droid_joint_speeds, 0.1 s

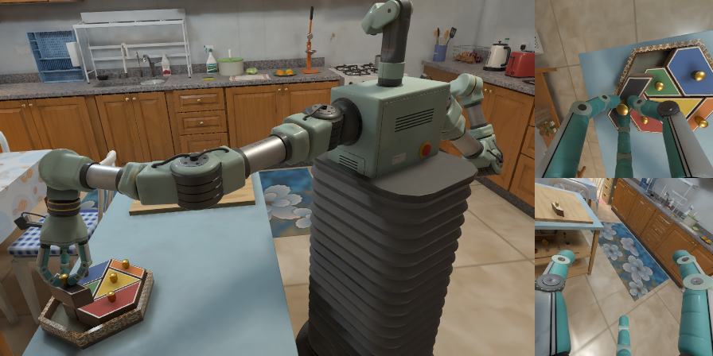R joints -21 40 80 142 -114 106 -124, 287 -416 294, 86 31 -40, 30 -95 -9, 142, tips 0 -82 147, 71 41 147, -71 41 147. L joints 100 105 -96 63 -143 105 -80, 132 848 156, -11 25 -96, 99 -5 -13, 13, tips 0 14 146, 13 -7 145, -13 -7 145. Torso joints 385. Base. Camera -613 777 665, 77 -47 -43, -53 -84 -4

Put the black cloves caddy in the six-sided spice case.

[0.00, 0.00, 0.00, 0.00, 0.00, 0.00, 0.00, 0.00, 0.000, 0.000, 0.000, 0.000, 0.000, 0.000, 0.000, 0.000, 0.000, 0.11, -0.03, -0.38, -0.15, 0.25, -0.31, 0.18, 1.00, 0.000, 0.000, 0.000, 0.000, 0.000, 0.000, 0.000, 0.000, 0.000, 0.000, 0.000, 0.000, 0.00]
